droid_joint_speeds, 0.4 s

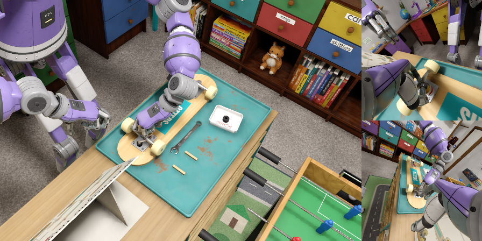R joints 98 72 -109 134 56 -35 12, 334 -148 176, 0 0 -100, 50 87 0, 74, tips 14 2 124, 24 91 126, 7 92 125, -10 40 66. L joints 77 24 -82 73 99 -65 -82, 428 19 64, 1 2 -100, 50 87 2, 7, tips 18 -31 106, 18 -63 108, 7 -43 70, -10 -42 62. Torso joints 468. Base. Camera 827 -477 967, -30 53 -79, 80 59 9

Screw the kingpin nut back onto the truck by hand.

[0.01, 0.01, 0.00, 0.01, 0.01, -0.01, 0.00, 0.22, 0.000, 0.000, 0.000, 0.000, 0.000, 0.000, 0.000, 0.000, 0.000, 0.000, 0.000, 0.000, -0.39, 0.43, 0.18, 0.89, -1.51, 0.80, 2.62, 0.92, -0.003, 0.000, 0.000, -0.003, 0.000, 0.000, -0.003, -0.001, 0.004, 0.000, 0.000, 0.002, -0.002, 0.000, 0.000, 0.000]
